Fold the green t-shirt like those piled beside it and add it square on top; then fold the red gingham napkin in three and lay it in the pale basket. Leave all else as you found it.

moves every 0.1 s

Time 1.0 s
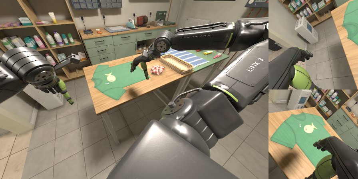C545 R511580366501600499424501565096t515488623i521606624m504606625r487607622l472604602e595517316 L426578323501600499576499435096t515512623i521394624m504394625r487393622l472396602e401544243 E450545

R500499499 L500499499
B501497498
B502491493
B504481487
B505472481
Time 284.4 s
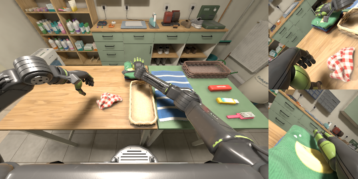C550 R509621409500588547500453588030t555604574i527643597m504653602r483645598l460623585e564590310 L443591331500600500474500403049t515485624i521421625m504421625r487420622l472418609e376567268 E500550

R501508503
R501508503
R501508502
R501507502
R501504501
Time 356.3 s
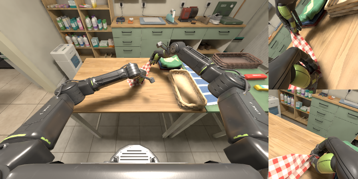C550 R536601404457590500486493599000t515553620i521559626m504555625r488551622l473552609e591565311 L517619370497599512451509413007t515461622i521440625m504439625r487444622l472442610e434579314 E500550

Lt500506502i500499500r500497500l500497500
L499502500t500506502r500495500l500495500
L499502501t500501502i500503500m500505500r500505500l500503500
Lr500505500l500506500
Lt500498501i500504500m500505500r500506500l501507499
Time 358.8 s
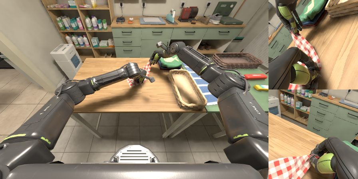C550 R536601404457590500486493599000t515553620i521559626m504555625r488551622l473552609e591565311 L517618370497599512452509413000t516456624i523449626m509449626r487453621l472451609e435579314 E500550

L500489498e499492502
L500485498
L499484498
L499484498
L499484499
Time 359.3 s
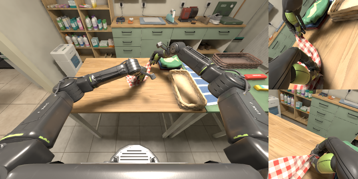C550 R536601404457590500486493599000t515553620i521559626m504555625r488551622l473552609e591565311 L517613370497599512452509413000t516456624i523449626m508449626r487453621l472451609e434575315 E500550

L499485498
L500485498
L500486499
L499490499
L499494498
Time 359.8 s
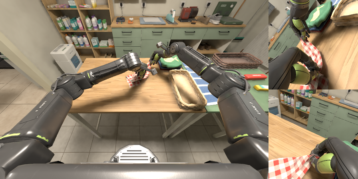C550 R536601404457590500486493599000t515553620i521559626m504555625r488551622l473552609e591565311 L517605369497599512451509413000t516456624i523449626m508449626r487453621l472451609e435572316 E500550

hold
L499498499
hold
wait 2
R499495498500501499500 L498495499
R498491497500502499500 L497490498500501499500
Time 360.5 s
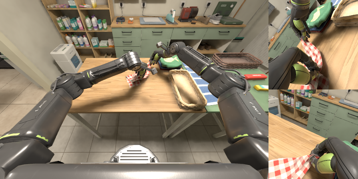C550 R536601404457591500486493599000t515553620i521559626m504555625r488551622l473552609e591565311 L517604369497599512451509413000t516456624i523449626m508449626r487453621l472451609e434572316 E500550

R497486496500503498500 L496485496499501498500
R495483495500504497500 L494481495499501498500
R495480495499505497500 L493478494499502498500
R495479495499505497500e498484503 L492477494499502498500
R494477494499505498500e499483502 L492476494499502498500e491488500
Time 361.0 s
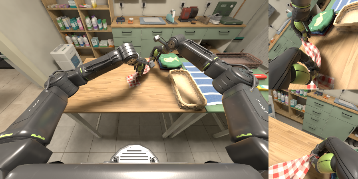C550 R534592402462593503495495600000t515553620i521559626m504555625r488551622l473552609e592558311 L514594367500599510449509414000t516456624i523449626m508449626r487453621l472451609e431568316 E500550

R494477493499505498500 L492476494498503498500
R494477493499505497500 L492476493498503498500
R493478493499505497500 L491477493499502498500
R493478493499504498500 L490476494499502498500
R493478493499504498500 L490477494499503498500
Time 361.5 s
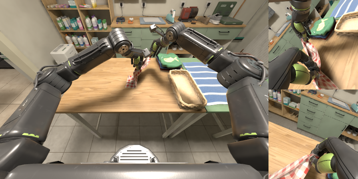C550 R531581399466594504504497600000t515553620i521559626m504555625r488551622l473552609e592551312 L509581364505600508446509416000t516456624i523449626m508449626r487453621l472451609e426562316 E500550

R493477493499505498500 L490478493499503497500i496519491
R493477492499505498500 L490477493498503497500
R493477491499504498500 L489477493498503498500
R493478491499504498500 L490478493499503498500
R492478491499504498500e493485500 L489478492499503497500
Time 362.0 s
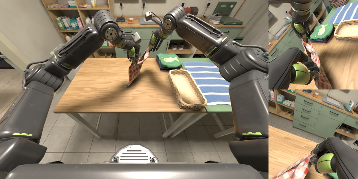C550 R528569395470595505512498599000t515553620i521559626m504555625r488551622l473552609e589543312 L504569361510599505441510419000t515456624i522448626m508449626r487453621l472451609e421558314 E500550

R492478491499504498500e492483500 L488478492499503497500
R492478491499504499500 L488478492500503497500
R492478490499504499500 L488478493500504497500
R492477490499505498500 L488478493499504497500
R492478490499504498500 L488479493499503498500
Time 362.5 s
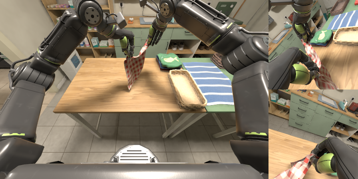C550 R524557391474596506521500598000t515553620i521559626m504555625r488551622l473552609e584535313 L498558357516599503437512423000t515456624i522449626m508449627r487453621l472451609e416555312 E500550

R492479490500503499500 L488481492499503498500
R494481491500503499500 L490483493500503498500
R495486492499503499500 L492486495500503498500
R496490494 L494490496
R498494497500501500500 L497495497500501499500
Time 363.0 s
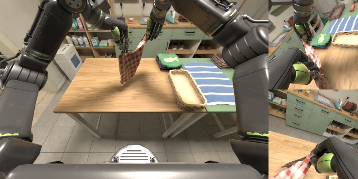C550 R521549387476597506526500597000t515553620i521559626m504555625r488551622l473552609e581529312 L493550354519598501434514426000t515456623i522449626m508449627r487453621l472451609e413552311 E500550

hold
R501499499 L501499499
hold
hold
hold
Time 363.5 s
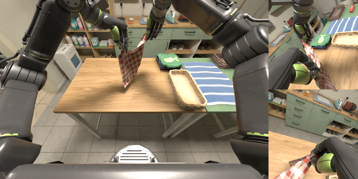C550 R521548387476597507526500597000t515553620i521559626m504555625r488551622l473552609e580529312 L493549354520598501433514427000t515456623i522449626m508449627r487453621l472451609e413552311 E500550

hold
hold
hold
hold
hold
